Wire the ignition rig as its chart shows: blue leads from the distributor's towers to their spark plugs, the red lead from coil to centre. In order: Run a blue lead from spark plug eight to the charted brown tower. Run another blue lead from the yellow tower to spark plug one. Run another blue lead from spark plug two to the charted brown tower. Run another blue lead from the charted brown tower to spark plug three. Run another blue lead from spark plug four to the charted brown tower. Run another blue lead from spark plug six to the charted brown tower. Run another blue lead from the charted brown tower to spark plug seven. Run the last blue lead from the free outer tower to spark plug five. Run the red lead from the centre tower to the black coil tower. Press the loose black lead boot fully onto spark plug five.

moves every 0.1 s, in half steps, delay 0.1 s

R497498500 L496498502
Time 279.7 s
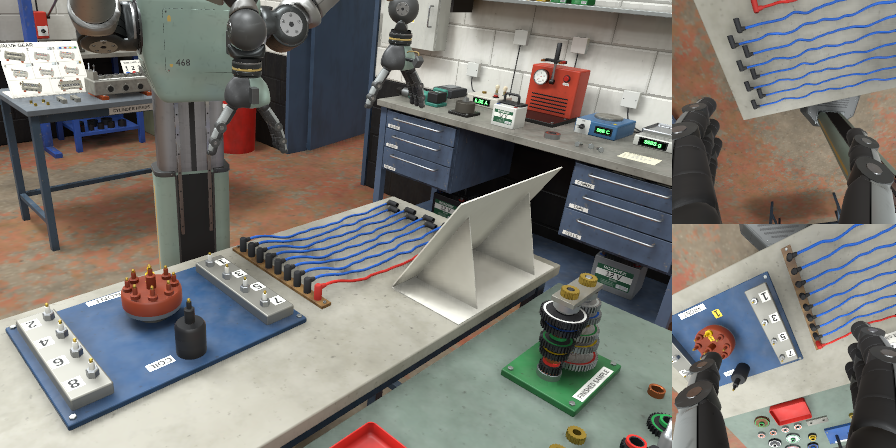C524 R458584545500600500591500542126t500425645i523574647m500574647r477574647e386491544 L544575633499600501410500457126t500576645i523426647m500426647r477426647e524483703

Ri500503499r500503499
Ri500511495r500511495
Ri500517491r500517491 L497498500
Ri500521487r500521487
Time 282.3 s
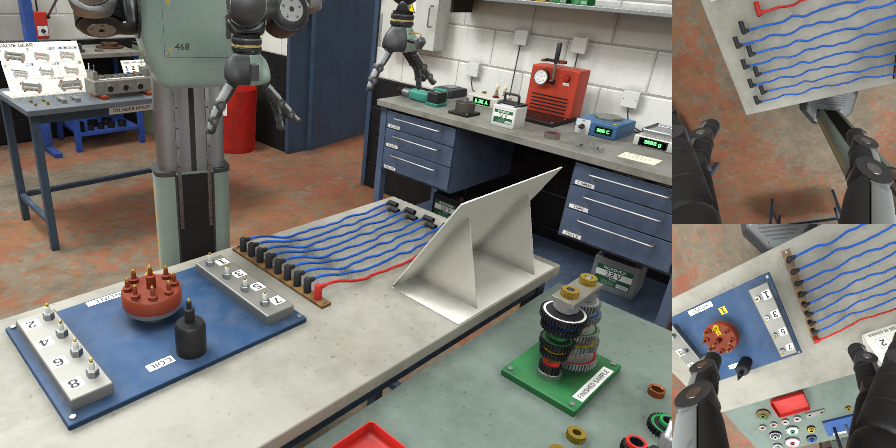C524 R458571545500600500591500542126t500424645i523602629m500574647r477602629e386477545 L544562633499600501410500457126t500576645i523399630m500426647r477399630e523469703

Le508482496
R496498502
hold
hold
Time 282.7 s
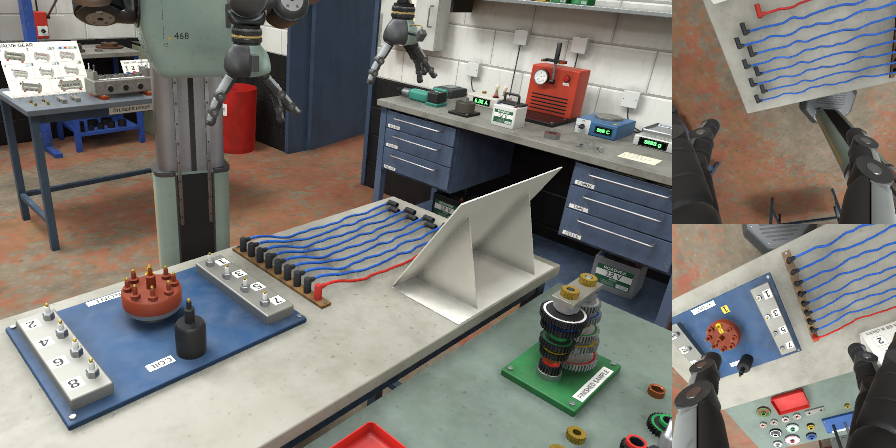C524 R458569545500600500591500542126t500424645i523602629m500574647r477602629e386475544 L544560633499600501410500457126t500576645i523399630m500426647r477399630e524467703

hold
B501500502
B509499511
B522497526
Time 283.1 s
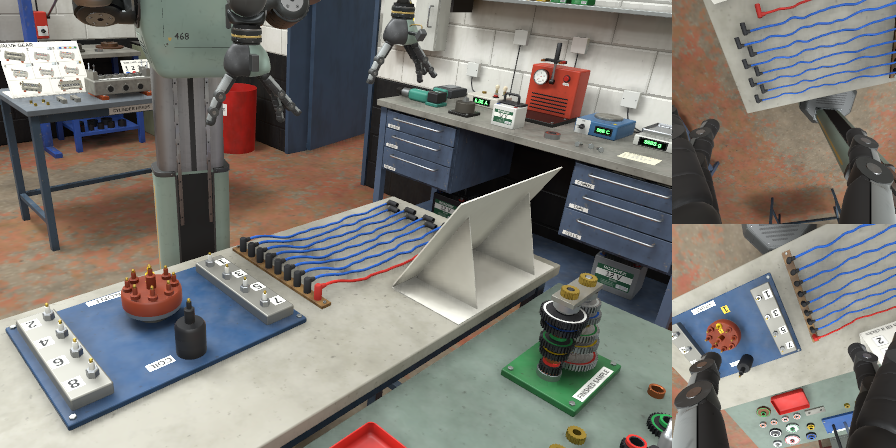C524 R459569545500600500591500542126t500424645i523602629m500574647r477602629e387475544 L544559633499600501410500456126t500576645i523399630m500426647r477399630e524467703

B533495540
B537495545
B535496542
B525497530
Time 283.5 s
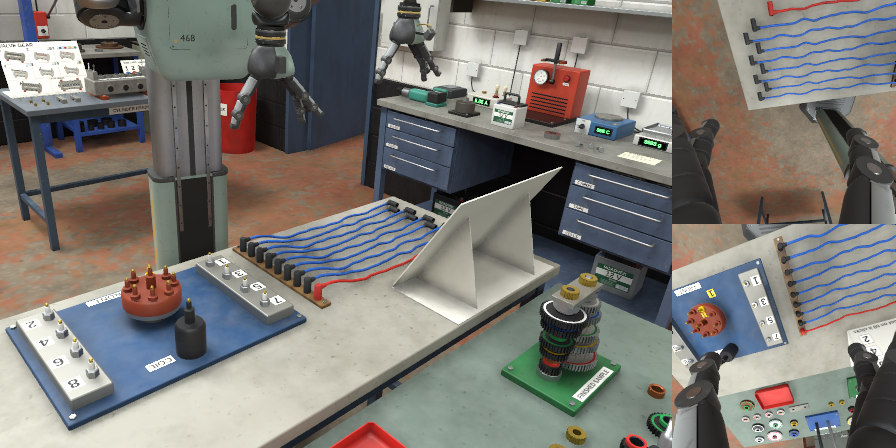C524 R476569538500600500585500553126t500424645i523602629m500574647r477602629e407475527 L550559636499600501416500446126t500576645i523399630m500426647r477399630e522467703

B511498514
hold
hold
hold
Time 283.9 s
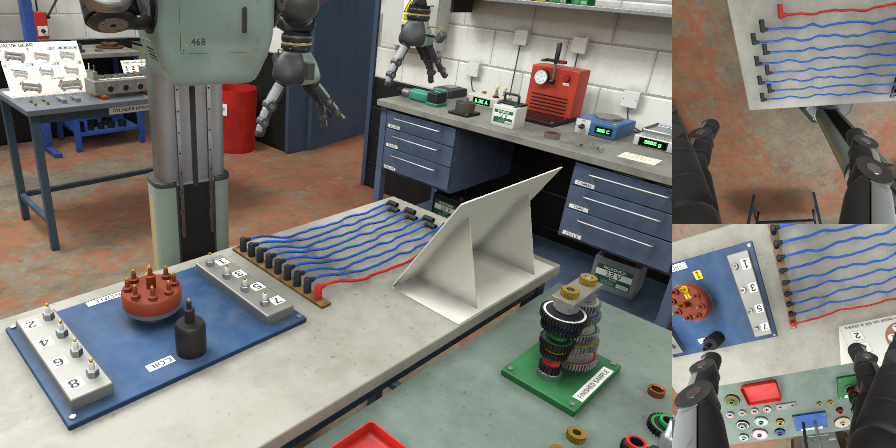C524 R482569538500600500583500556126t500424645i523602629m500574647r477602629e411474525 L552559638499600501418500443126t500576645i523399630m500426647r477399630e520467705

hold
hold
hold
hold
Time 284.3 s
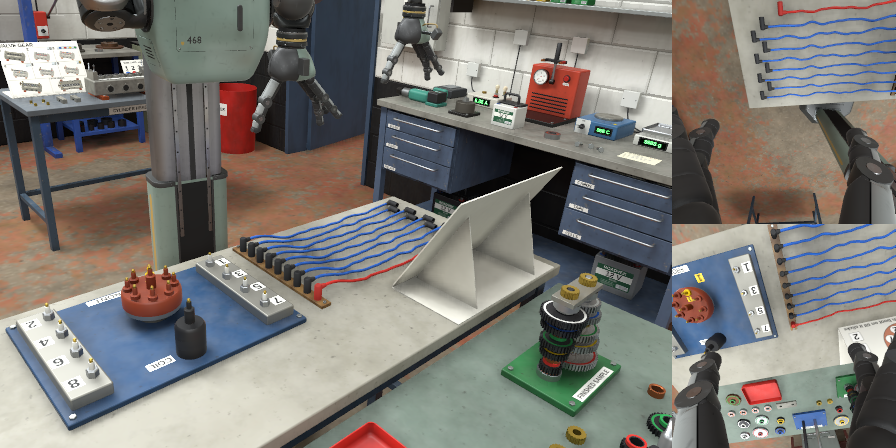C524 R482569537500600500583500556126t500424645i523602629m500574647r477602629e411475525 L552560637499600501418500443126t500576645i523399630m500426647r477399630e522467703

hold
hold
hold
L500500497500498500500
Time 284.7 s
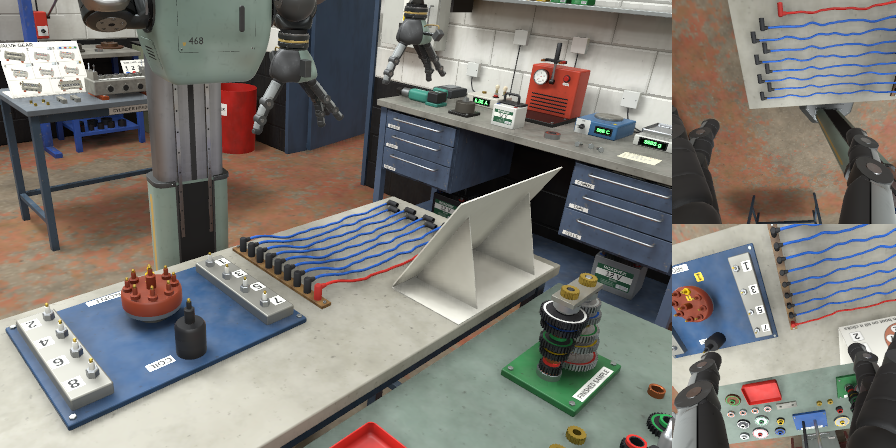C524 R482569538500600500583500556126t500424645i523602629m500574647r477602629e411475525 L552559638499600501418500443126t500576645i523399630m500426647r477399630e521467704

R501502496 L503502495500494500500
L501504498500490500500
L499506502500484500500
L498508503500478500500
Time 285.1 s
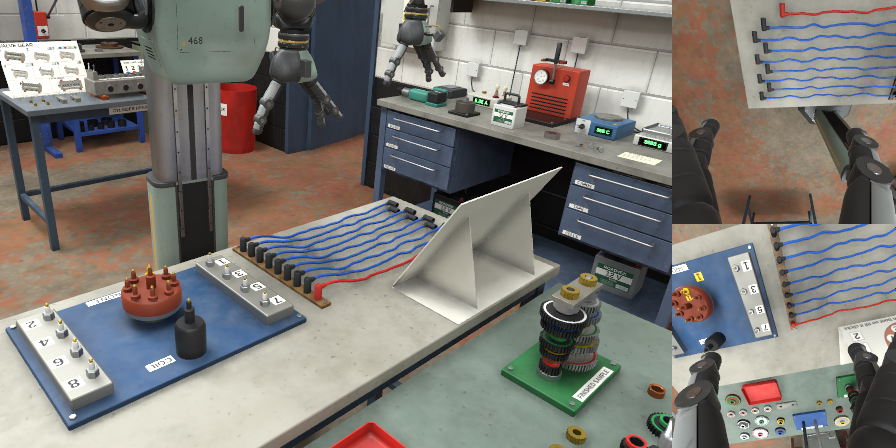C524 R482569537500600500583500556126t500424645i523602629m500574647r477602629e411475525 L553560637499600501421500438126t500576645i523399630m500426647r477399630e522468703

L500508503500472500500e508504496
L502512501498468499500e509504494
L504516501498462499500e511506495
L506518499500456500500e513508495
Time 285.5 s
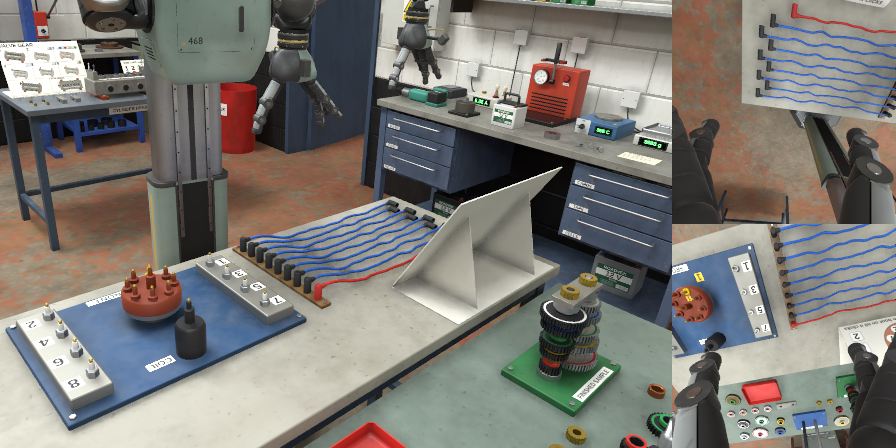C524 R482569537500600500583500556126t500424645i523602629m500574647r477602629e411475525 L553563638499600500435500424126t500576645i523399630m500426647r477399630e523469703

L506518499499452502500e513512495
L506520502497450500500e511512498
L505522503498446499500e514514498
L505524503500442500500e518514495
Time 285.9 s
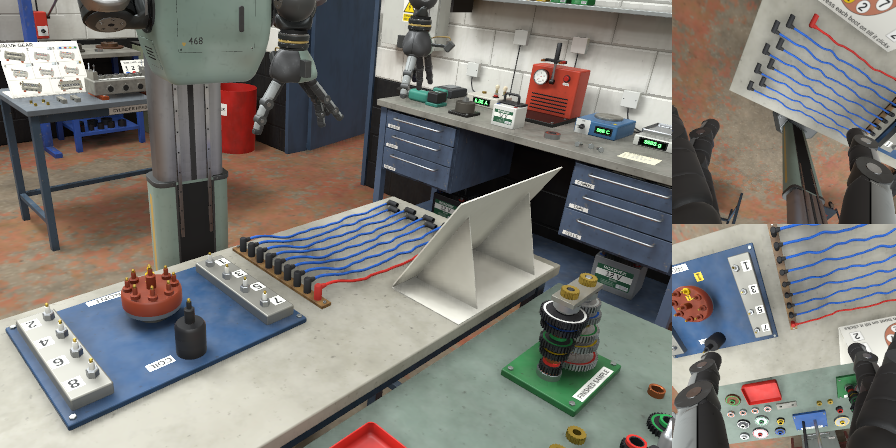C524 R482569537500600500583500556126t500424645i523602629m500574647r477602629e411475525 L556568638499600499471499404126t500576645i523399630m500426647r477399630e526472703

L506526502500438500500e518516495
L506528502500436500500e516516494
L505530503499434502500e515516496
L507530505499430502500e517518497
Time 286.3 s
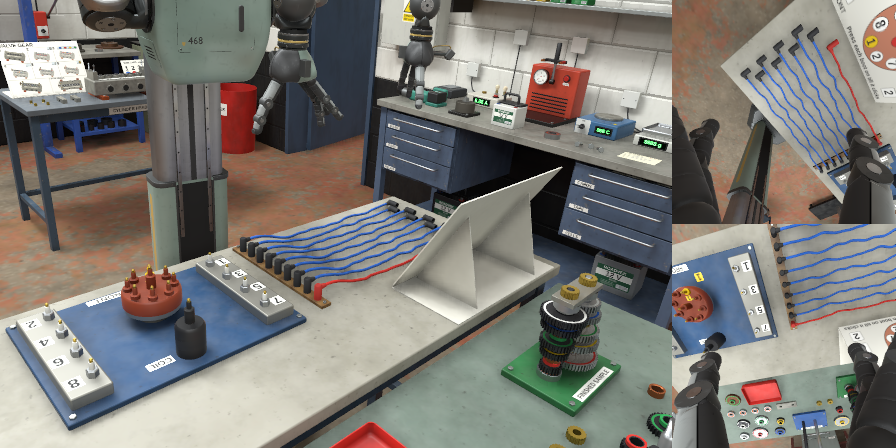C524 R482569537500600500583500556126t500424645i523602629m500574647r477602629e411475525 L558575638499600499518499402126t500576645i523399630m500426647r477399630e529475703

L505532506500428500500e517518497
L504532505500430500500e515518496
L504532505500430500500e515520496
L503532507500430500500e515520496
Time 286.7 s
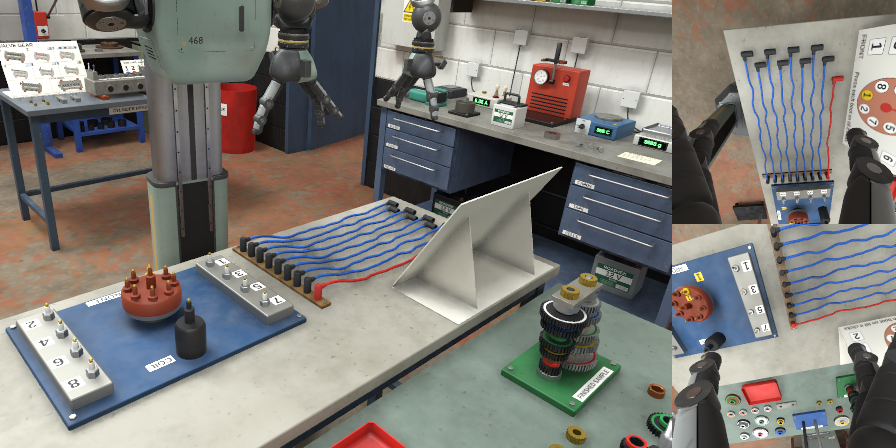C524 R482569537500600500583500556126t500424645i523602629m500574647r477602629e411475525 L559581639499600498562499421126t500576645i523399630m500426647r477399630e531478702

L503532507500430503500e517520497
L503532507499430502500e515520496
L501532508500434500500e513520499
L500530510502436501500e512518496
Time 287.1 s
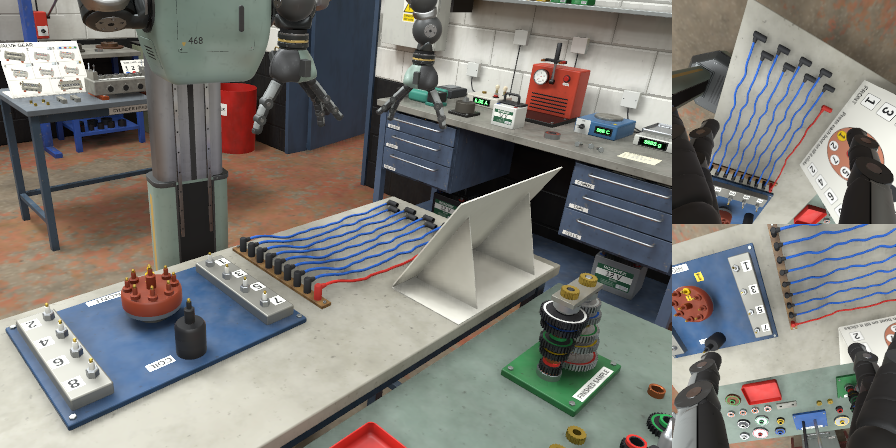C524 R482569537500600500583500556126t500424645i523602629m500574647r477602629e411475525 L561589640499600498593501464126t500576645i523399630m500426647r477399630e534482702

L499528509502436501500e513518495
L498528506500438500500e512518496
L498526506500444500500e511518498
L499524509500448500500e509516497
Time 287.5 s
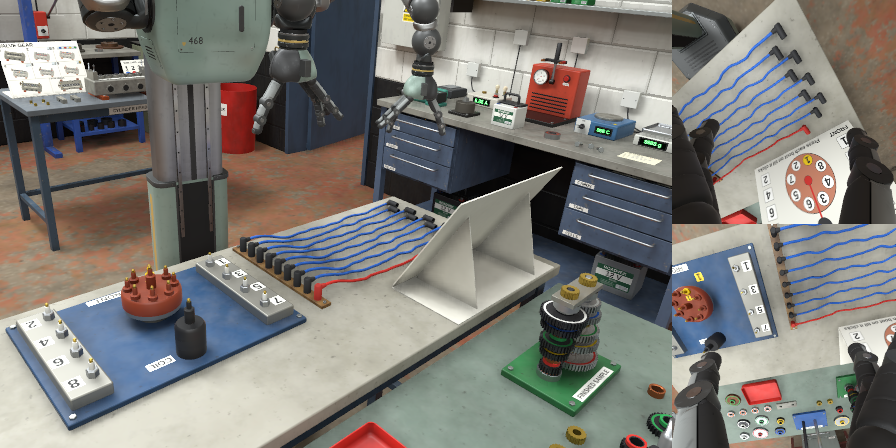C524 R482569537500600500583500556126t500424645i523602629m500574647r477602629e411475525 L561597642499600499599501517126t500576645i523399630m500426647r477399630e536486702

L497522508500454500500e509516497
L497520508502458501500e509516497
L497516508503462500500
L498512506501466498500
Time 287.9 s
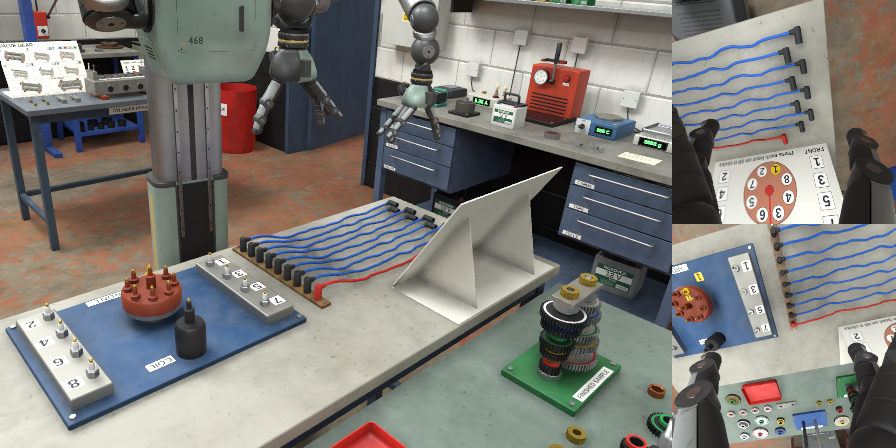C524 R482569537500600500583500556126t500424645i523602629m500574647r477602629e411475525 L562602644499600500587501550126t500576645i523399630m500426647r477399630e538489702

L497512505500472500500
L495510504500478500500
L497506505500486500500
L498502503500490500500
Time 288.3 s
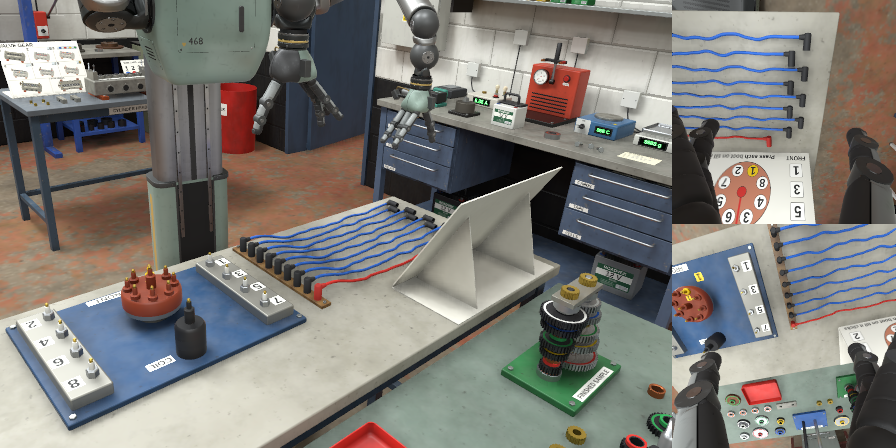C524 R482569537500600500583500556126t500424645i523602629m500574647r477602629e411475525 L561605644499600500575500566126t500576645i523399630m500426647r477399630e538491702

hold
hold
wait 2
L494496501
hold
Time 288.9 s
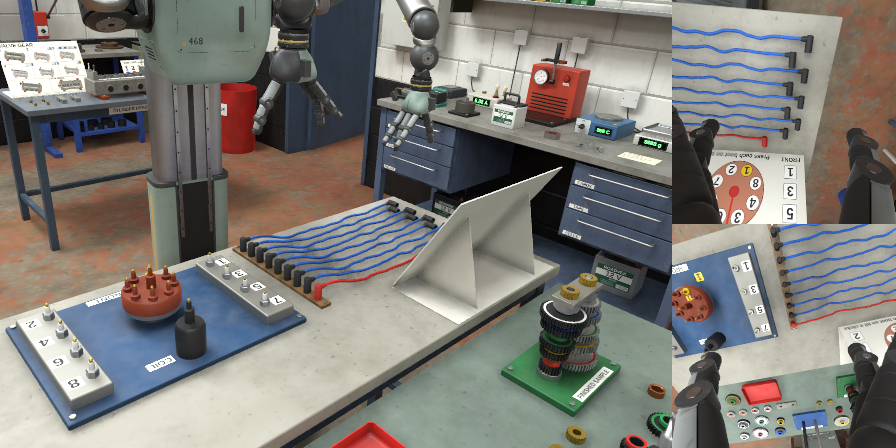C524 R482569537500600500583500556126t500424645i523602629m500574647r477602629e411475525 L562605645499600500573500568126t500576645i523399630m500426647r477399630e538491702

L494496501
hold
hold
hold
R490514508500498500500t500503500m500497500 L498510510t500497500m500504500
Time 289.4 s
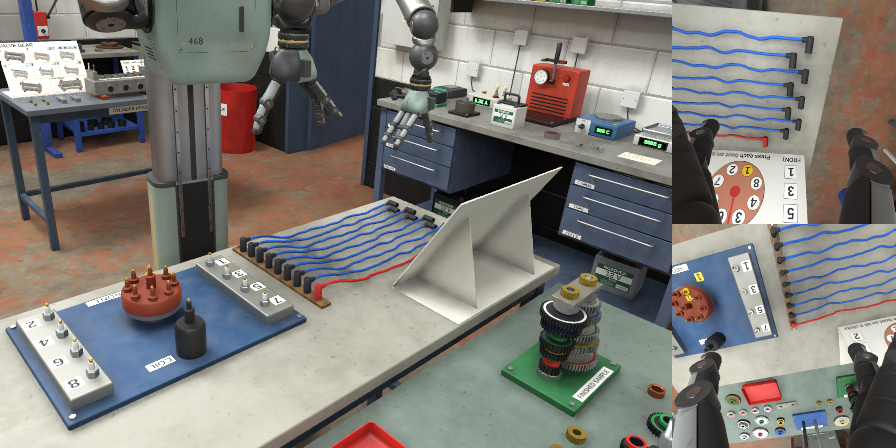C524 R482569537500600500583500556126t500424645i523602629m500574647r477602629e411475525 L561605645499600500573500568126t500576645i523399630m500426647r477399630e538491702

R484532513500496500500t500507500m500493500 L497520518t500493500m500507500
R479544517500490500500t500510500m500490500 L496524519t500490500m500510500
R475552519500484500500t500511500m500490500 L495526521t500489500m500510500
R471562521500476500500t500510500m500490500 L495536528t500490500m500510500
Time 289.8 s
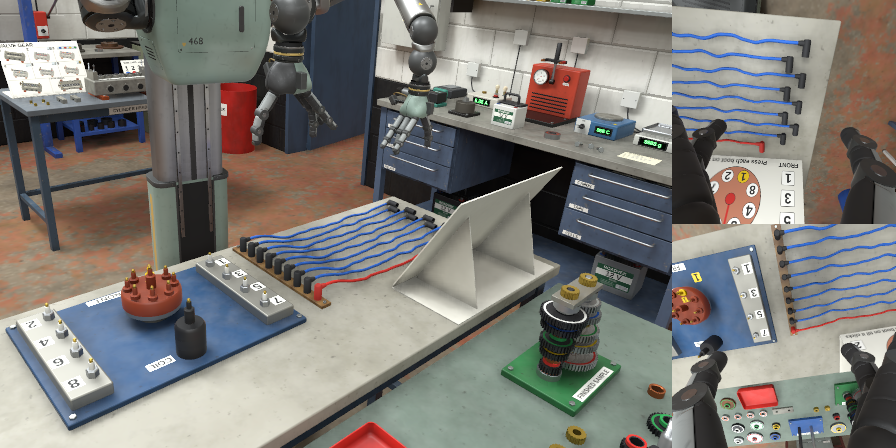C524 R478578541500600500578501562112t500434645i523603629m500563647r477603629e411479522 L561610649499600500573500568112t500566645i523399630m500437647r477399630e538491703

R467570526501468498500t500508500m500490500e506528487 L492546536500500497500t500492500m500511500
R467570530501462498500t500506499m500489499e510526490 L491548538t500494500m500511500
R463570535500454500500t500506499m500489499e515528493 L491548538t500494499m500511500
R461568541500450500500t500506500m500489500e518530495 L492548533t500494499m500511498
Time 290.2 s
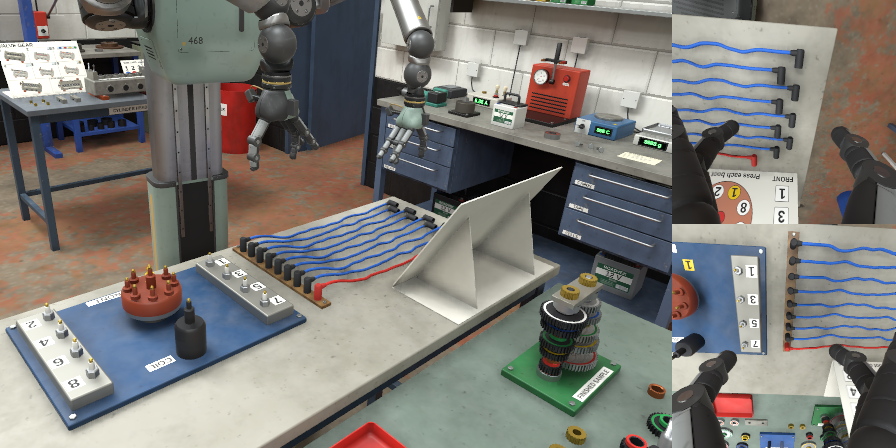C524 R472594547500600500557500582091t500442645i523603629m500551646r477603629e413485519 L560621657500600500573500568091t500558646i523399630m500449647r477399630e539493703

R462566544501450498500t500507500m500489500e518530498 L489546529t500493499m500511493
R461564546501448498500t500508500m500489501 L488542528t500492500m500511490
R459560545500448500500t500509500m500488500 L487540525t500491500m500511487
R457560548500448500500t500509500m500488500 L488536521t500491497m500510490
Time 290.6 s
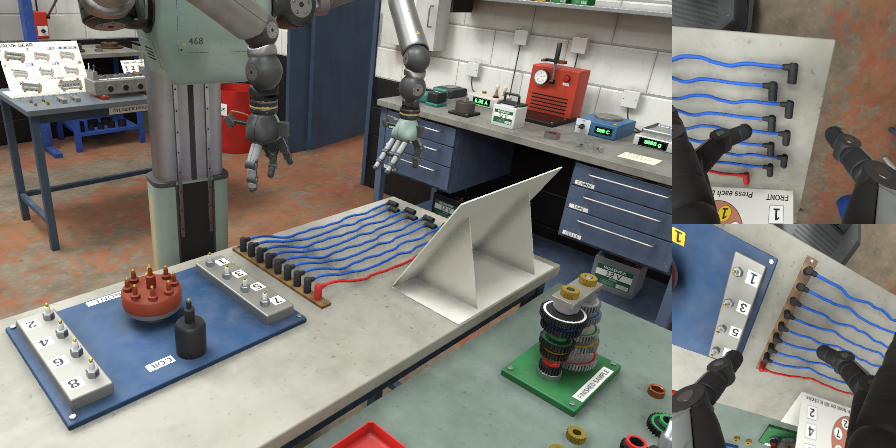C524 R464609557500600500521500598070t500450645i523603629m500538647r477603629e417492519 L558632663500600500573500568068t500550645i523399630m500464637r477399630e540497703

R462558551501452498500t500509500m500488500 L491530516t500491493m500510493
R462560551501456498500t500509500m500488500 L491528516t500491490m500509497
R463560550500458500500t500509500m500495500e542538517 L491530513t500491487m500503499
R461560549500462500500t500509500m500495500e542542520 L490538510t500490489m500503500
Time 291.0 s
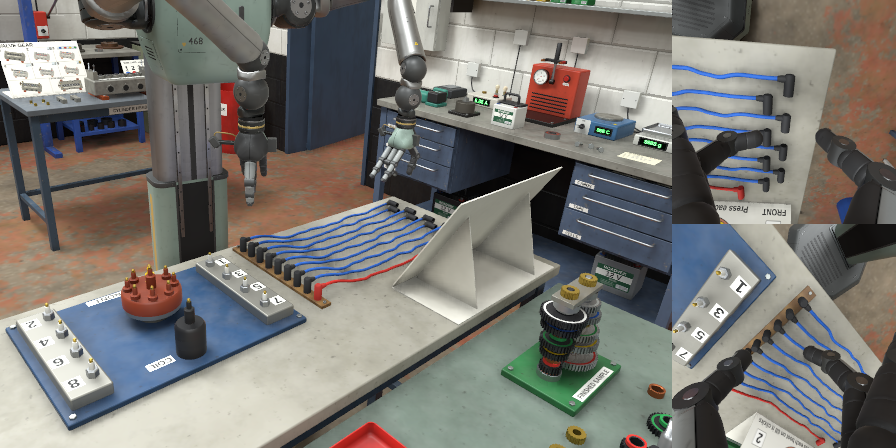C524 R457620566500600500490500600050t500458645i523603629m500526647r477603629e423498521 L557638666500600500573500568047t500539638i523399630m500474630r477399630e541500703

R467560543500468500500t500510500e538548519 L495544507t500491493m500502500
R478562528500478500500t500512500e528552512 L497546505t500492497
R487562515501490498500t500506500 L496546502t500493500m500502500
R493558507501496498500t500505499i500499501m500492498r500499501e507562500 L496540499t500505503i500499499m500503499r500499499
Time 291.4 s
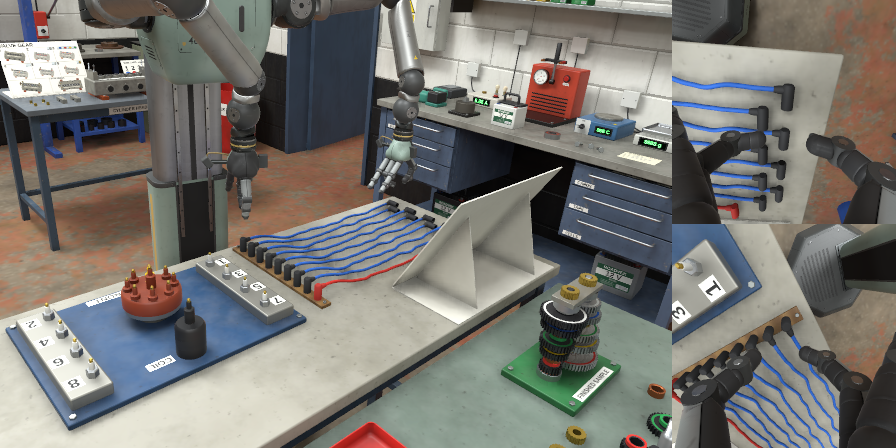C524 R452634574500600500469500595036t500469645i523603629m500523647r477603629e431509525 L556648667500600500573500568035t500529628i523399630m500476630r477399630e543508703

R494552505i500500499m500499500r500500499 L497530500t500497501i500498498m500501500r500498498
R495542504t500505500m500501500e486566488 L497524500
R498534503t500505499i500499500m500496499r500499500e478566482 L497522500
R497520500t500501500i500502498m500502500r500502498e487538491 L497514500
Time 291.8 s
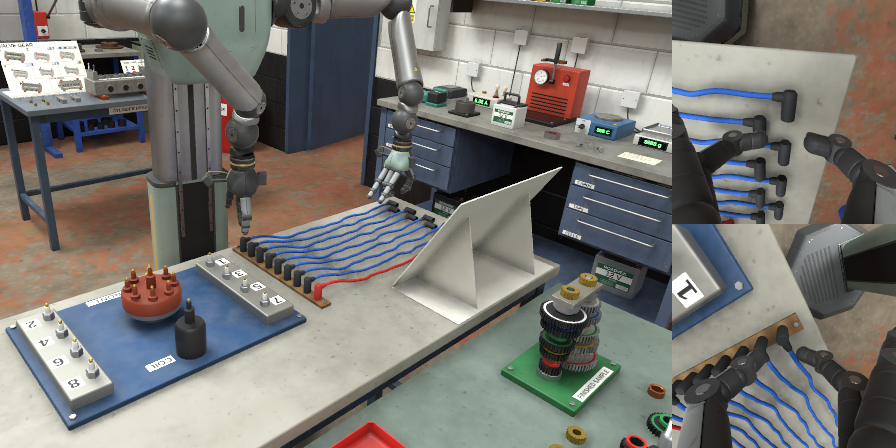C524 R451646575500600501469499595029t500474645i523599632m500520646r477599632e429526523 L556656667500600500573500568031t500526630i523399631m500478630r477399631e544517703

R497506500t500501500e497512498
Rt500501500e498504499 L499498502
hold
hold
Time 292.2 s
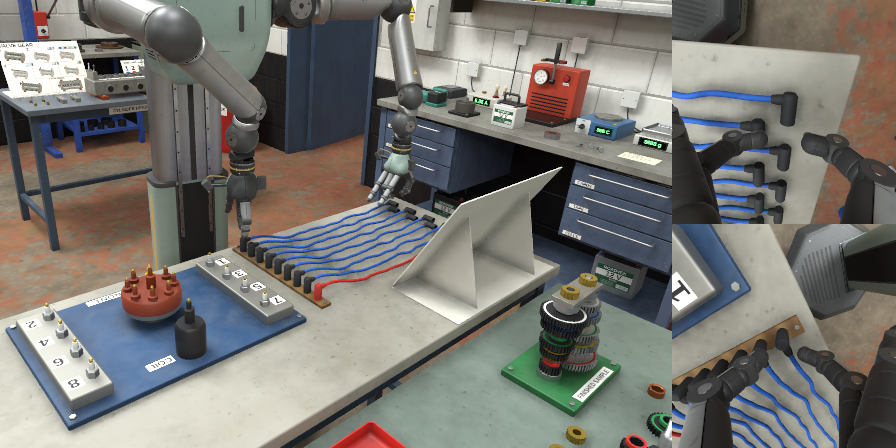C524 R451647575500600500469500595029t500475645i523599633m500522646r477599633e429528522 L556657667500600500573500568030t500525629i523399631m500478630r477399631e544518703

hold
Ri500504496
Rr500504496
R496498499
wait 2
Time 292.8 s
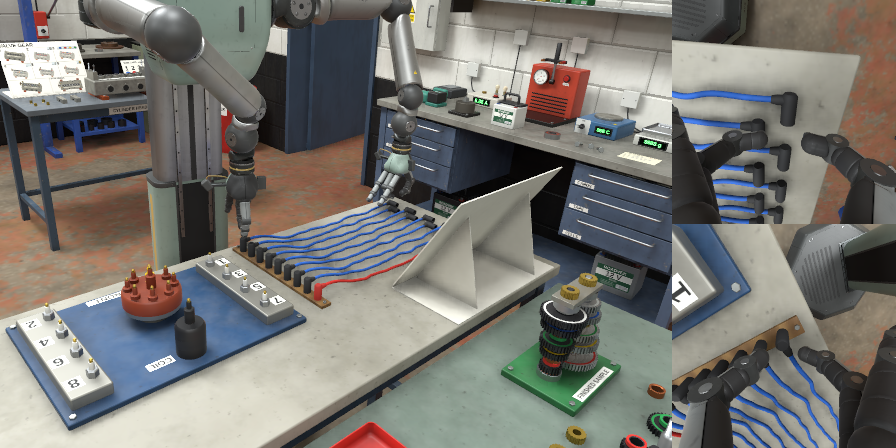C524 R451647575500600500469500595029t500475645i523599633m500522646r477599633e428528522 L556656667500600500573500568030t500525629i523399631m500478630r477399631e544518703

hold
R498508499500498500500 L493506510500506500500
R501516498498498499500 L489512516500512500500
L491508513
hold
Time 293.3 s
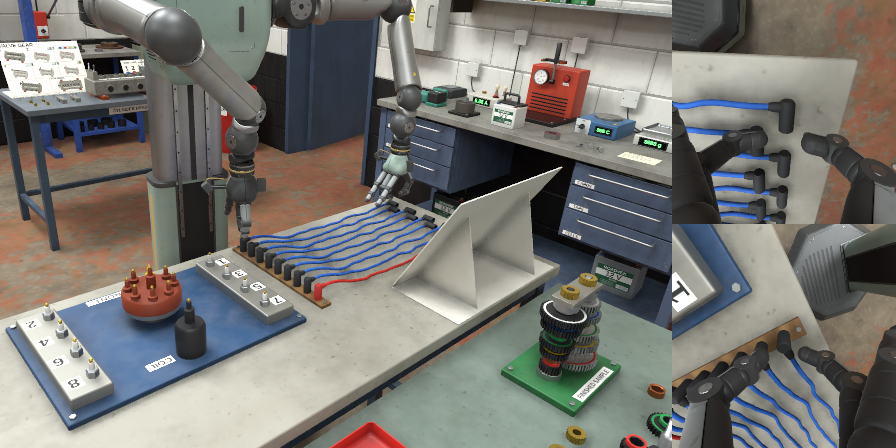C524 R451649575500600500468500595029t500475645i523599633m500522646r477599633e429529522 L555658669500600500577500564030t500525629i523399631m500478630r477399631e544518703

hold
R498500499 L496498499
Rt500501500m500499500 L496500499i500499498m500501500r500499498
R497506500t500504500m500496500 L497506500t500496499m500505500
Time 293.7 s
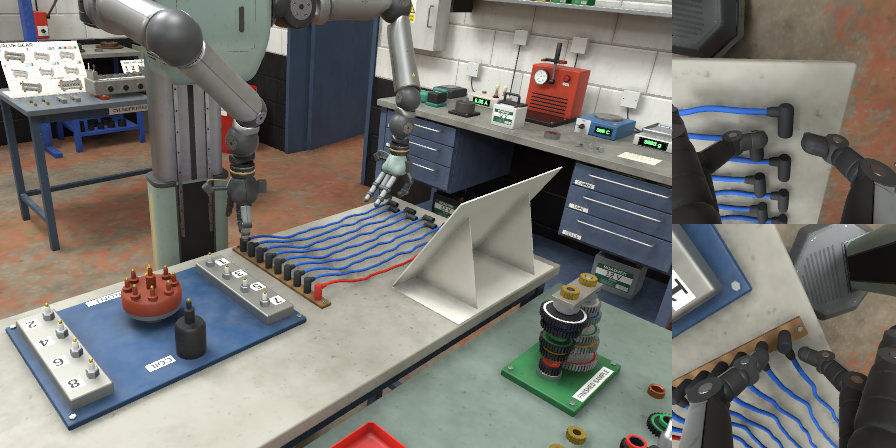C524 R451649575500600500468500595029t500476645i523599633m500522646r477599633e429529522 L555659669500600500577500564030t500525629i523399631m500478630r477399631e544518703

R497514500e492522497 L499514502
R499520502t500504500m500496500e488534496 L497520500t500495499m500505500
R497524500t500504500i500504496m500496500e488534496 L497522500t500496500m500505500
R496518502t500504500m500496500 L497514500m500505500
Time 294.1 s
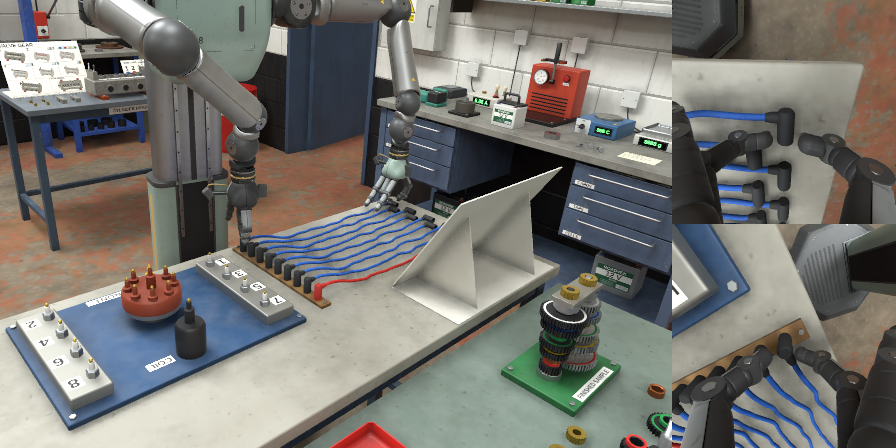C524 R451653575500600500468500595020t500480645i523599633m500517646r477599633e427535522 L555663669500600500577500564020t500521629i523402633m500483630r477402633e544523703

R497508500t500504500m500496500 L497506500t500497500m500505500
Rt500504500m500496500r500504496 Lt500496500m500505500
Rt500504500m500499500 Lt500496500m500505500
Rt500502500i500504496m500496499 Lt500496500m500505500
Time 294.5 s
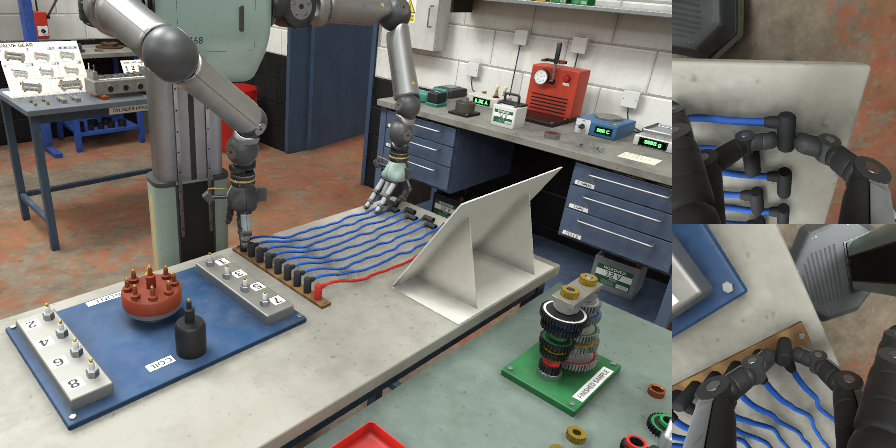C524 R451654575500600500468500595014t500483645i523598633m500515647r477598633e427536522 L555664669500600500577500564012t500518629i523402633m500488631r477402633e544524703

Rt500507497i500502498m500487494r500502498 Lt500499499m500503499
Rt500513494i500499501m500477489r500499501 Lt500494497i500498498m500509495r500498498
Rt500515493i500496503m500475488r500496503 Lt500490494i500501501m500515490r500501501
Rt500515493i500495504r500495504 Lt500489494i500504503m500517489r500504504
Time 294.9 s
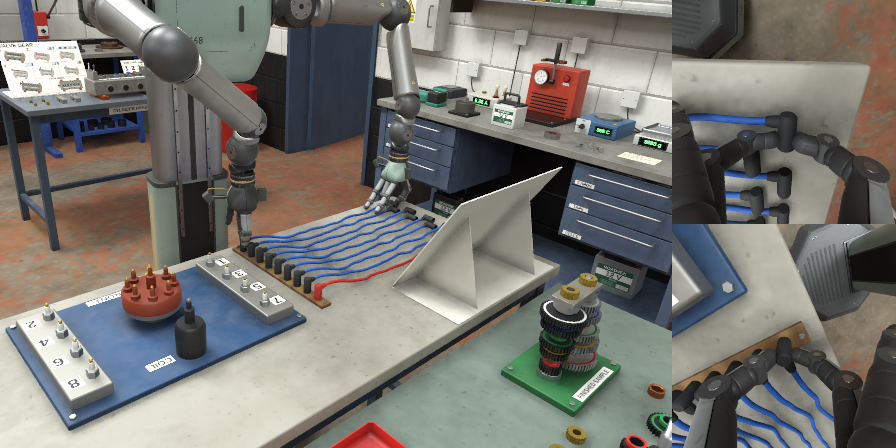C524 R451655575500600500468500595011t500485644i523596635m500513646r477596635e427536522 L555664669500600500577500564010t500517629i523403634m500489631r477402633e544524703

Ri500494504r500494504 Li500505504r500506505
R497490500i500494504r500494504 L497488500i500505504r500508506
R497470498 L497464500i500506504r500507505
R494446488500498500500i500495503r500495503 L491436489i500504502r500506505
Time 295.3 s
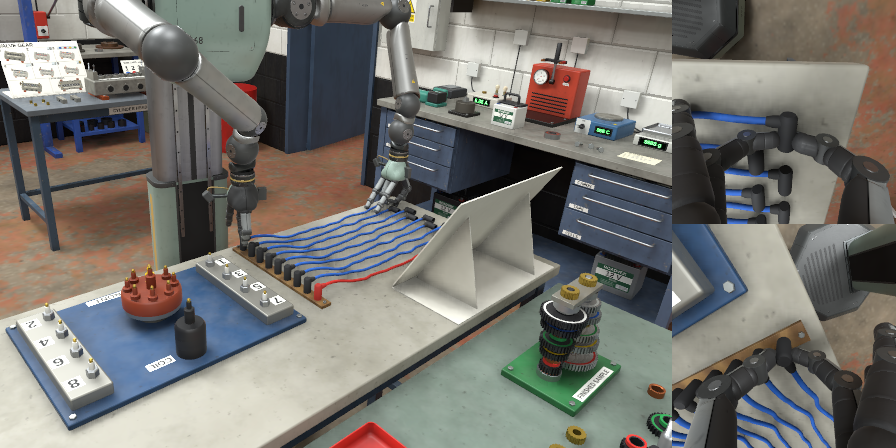C524 R451652575500600500468500595010t500485644i523589640m500513646r477589639e426534521 L555661669500600500577500564010t500517629i523409639m500489631r477408638e544520703

R488424475500496500500i500495503r500495503 L472412463i500502502m500518489r500505503
R483414461500494500500 L458400441t500489493i500504502
R478410443500490500500i500496502r500496502 L450396431499500502500i500506503r500502501
R476418432500488500500e438416466 L447400429501498506500
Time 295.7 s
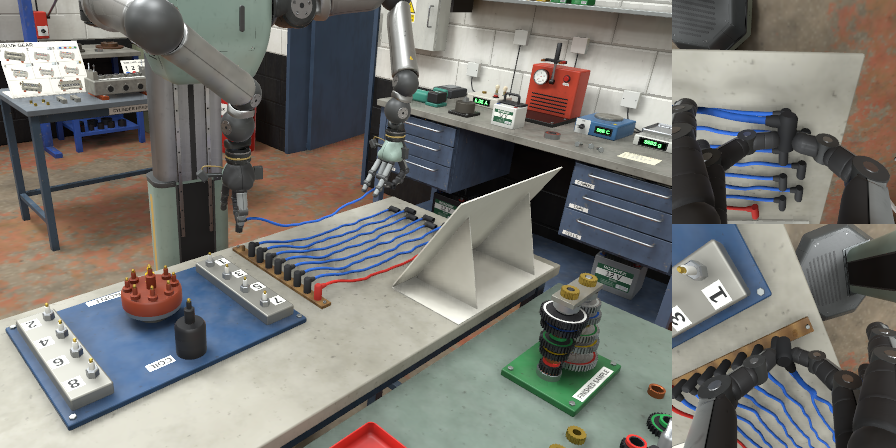C524 R448634566500600500463500593010t500485644i523585642m500513646r477585642e418519514 L547641658500600500577500564010t500516629i523414641m500489632r477416643e543507703

R475430421500484500500e425424467 L446402423505492511500i500505503
R470450413502482501500i500497501r500497501e414442469 L447416422509488516500i500505502
R468466402502480501500 L444432412510486521500
R471482409500482500500i500497501r500497501e411486474 L445450418510486521500
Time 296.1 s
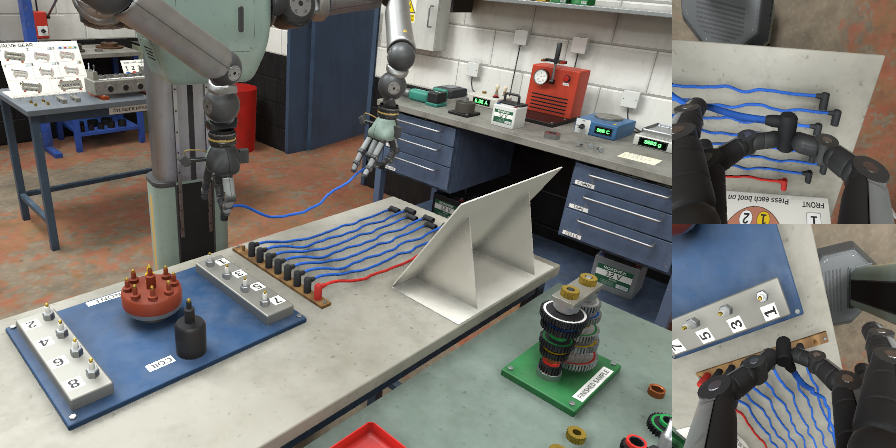C524 R443623550500600500453500588010t500485644i523581644m500513646r477581644e404507509 L537623643492600503573504569009t500516629i523420644m500489632r477416643e543508703

R480492442500488500500i500497501r500497501e439506482 L463472445507488515500t500489494i500502501e520600465
R487496469500494500500e468512490 L477490470504492508500e516552470
R491498481497496500500e482506495 L483498479503496507500e513524470
R491498484497496500500 L484498481503498507500e515516469
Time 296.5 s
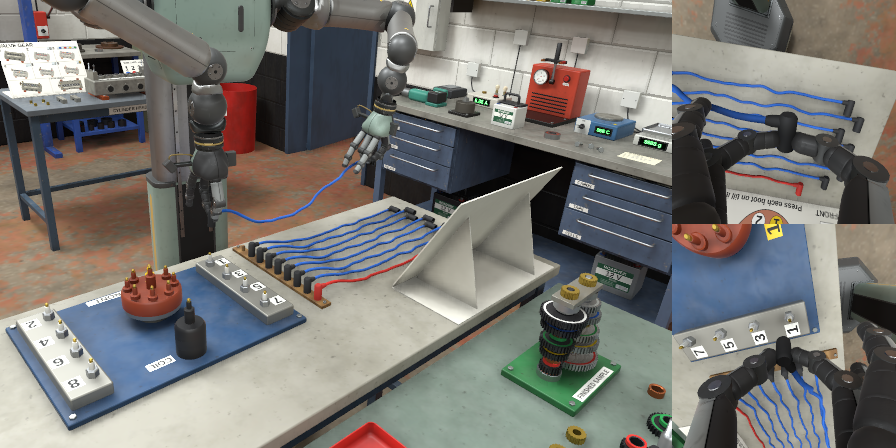C524 R439621537500600500445500584010t500485644i523578645m500513646r477578645e389506504 L530618631482598507567507574009t500516629i523422645m500489632r477416643e548527696

R491498481500496500500 L485496480503496507500e513512470
R492498480500496500500 L483496479502496504500e513506470
R490498479500496500500 L483496479502496504500e512502472
R490498479500496500500e479508495 L485496480501496506500e511504474
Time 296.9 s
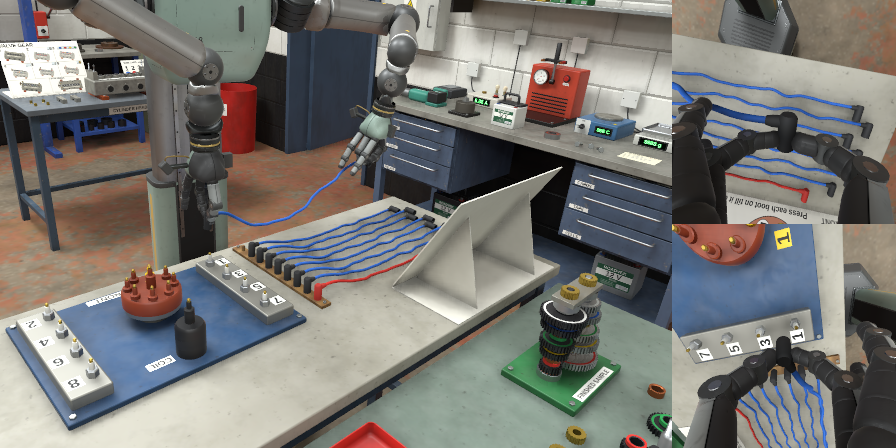C524 R438621534500600500443500582010t500485644i523578645m500513646r477578645e387506504 L527618627479597508565508576009t500516629i523423645m500489632r477416643e550528691

R491498481500496500500e476514496 L485496482501496506500e507506476
R493498483498496499500e478512497 L484496481502496504500e508504471
R489498470498492499500e472508495 L477496470504494508500e514508459
R477498435500484500500e451504497 L457496433507488517500e521516417
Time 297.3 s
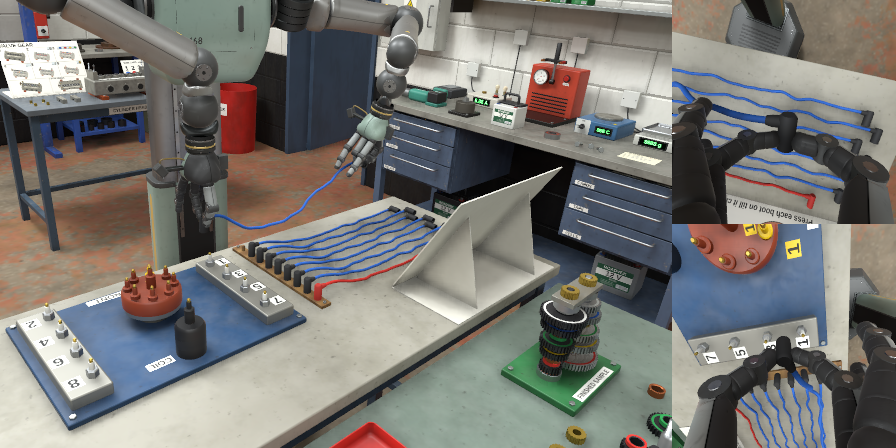C524 R437621528500600499439500579010t500485644i523578645m500513646r477578645e380508503 L524617622474596510561509579009t500516629i523423645m500489632r477416643e552529684

R468496402501478498500e429512497 L436496399512480528500e529510379
R464494387501476498500e432510499 L428496386514478529500e524496368
R461496388500476500500e452500503 L427496388514478529500e512486374
R464494392500476500500e468492504 L429498392513476531500e501492384
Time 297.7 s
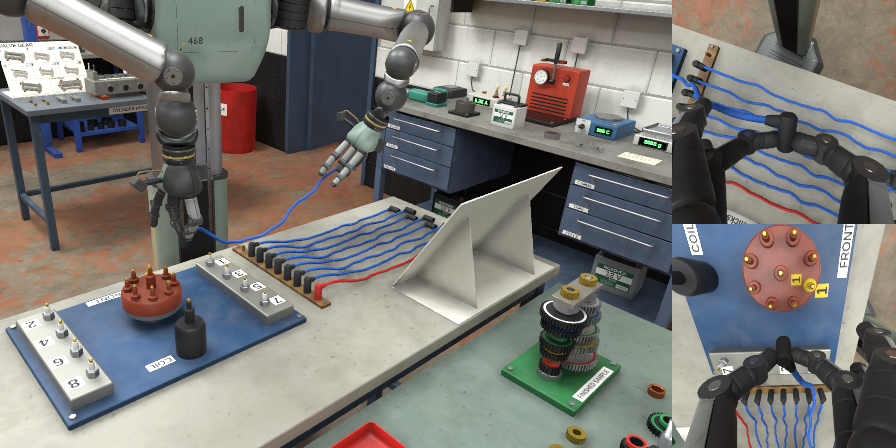C524 R429620504500600500426500567010t500485644i523578645m500513646r477578645e366509503 L509617598453587514546511588009t500516629i523423645m500489632r477416643e557529657

R465492393498474499500e473500503 L431498393514476532500e490512388
R467490394498476499500e480514501 L433498397513476531500e484534401
R465492393499478502500 L430498395513476531500e476544405
R465494390500478500500 L427498391511478530500e469546405
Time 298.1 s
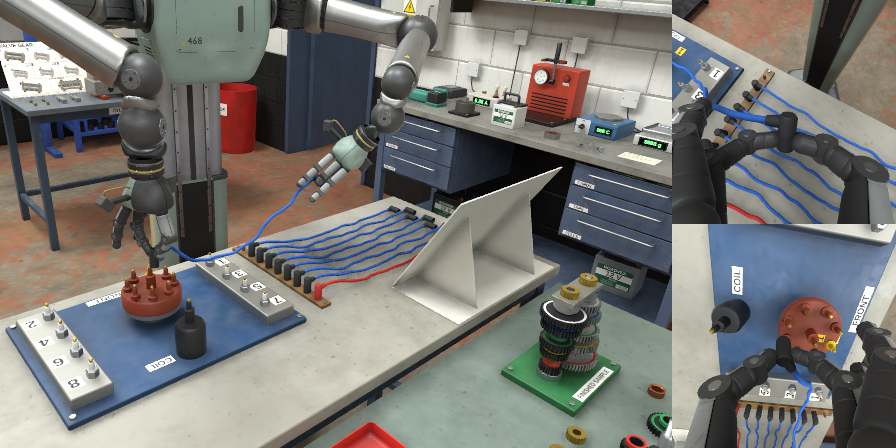C524 R421619480500600501415500553010t500485644i523578645m500513646r477578645e361510503 L493616575432572513527509596009t500516629i523423645m500489632r477416643e554534635

R466496391498478499500e514514498 L430498390511480527500e461544409
R465496393498482499500e522522496 L429498392512480525500e454542412
R466498398498484499500e535528495 L428498394510480524500e449538416
R470506406497486500500e546534493 L430498398508482520500
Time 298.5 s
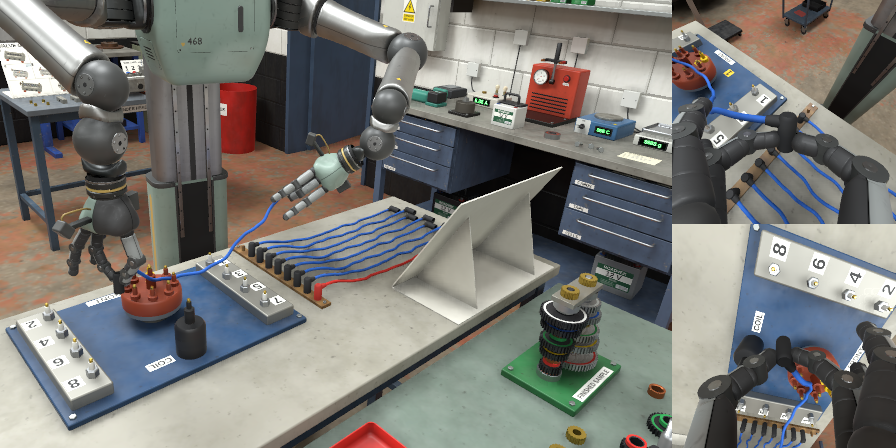C524 R414618456501600501409500541010t500485644i523578645m500513646r477578645e365514503 L477616550418557508511503599009t500516629i523423645m500489632r477416643e544543616

R475520424497490500500e555536495 L438498408506486516500
R484540453 L453498431505490511500
R493552475500498500500 L469498457501494506500
R498552496 L485498482
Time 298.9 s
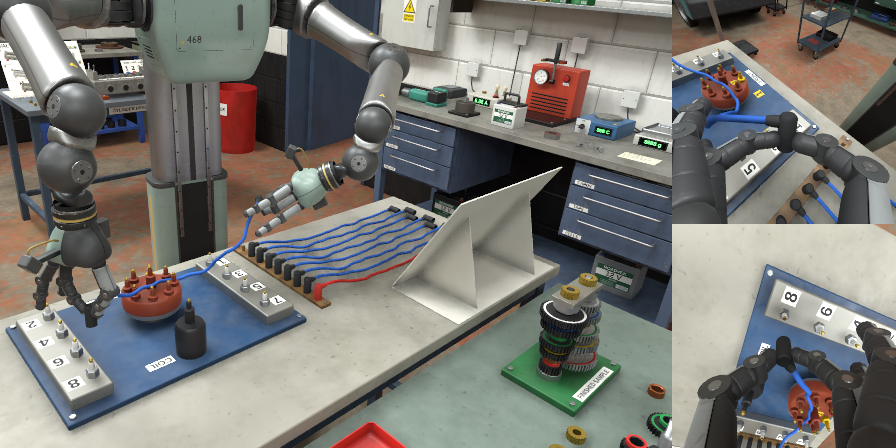C524 R410627444500600501407500536010t500485644i523578645m500513646r477578645e375522502 L466616533413549504504499600009t500516629i523423645m500489632r477416643e533547603

R500540503497500500500
R500518507
R500502507 L501498506
hold
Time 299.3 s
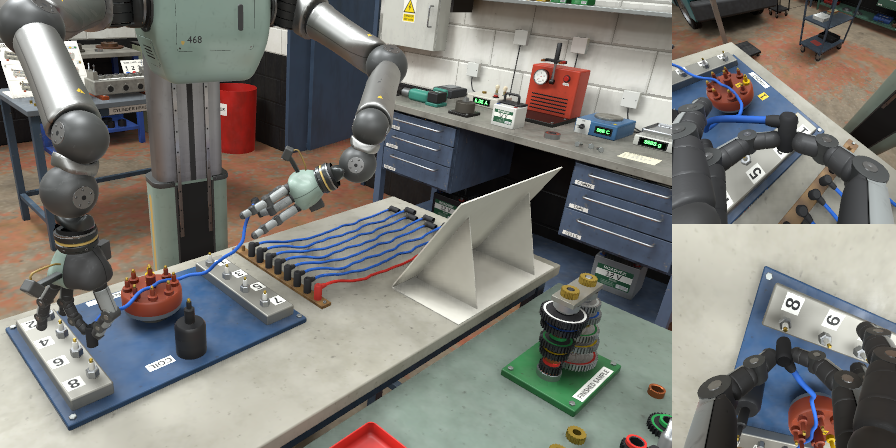C524 R410632444500600500407500536010t500485644i523578645m500513646r477578645e376525502 L466616533413549503503500600009t500516629i523423645m500489632r477416643e533547602

R499498504
hold
hold
R501496508 L501498506
